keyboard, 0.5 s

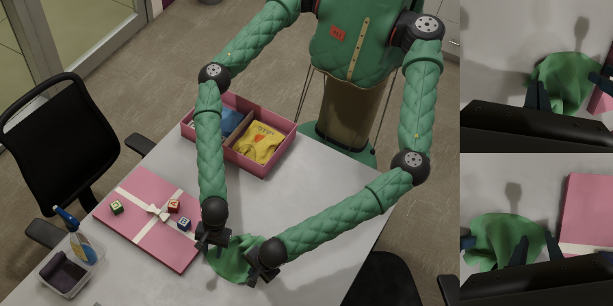R -45 1532 771, -5 99 -16, -96 0 28, 34. L 87 1544 707, -26 96 15, -68 -29 68, 2. Base. Camera 2324, 1 79 61, 100 -1 0

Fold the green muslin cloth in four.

R> a1 f14 w1 L> x2
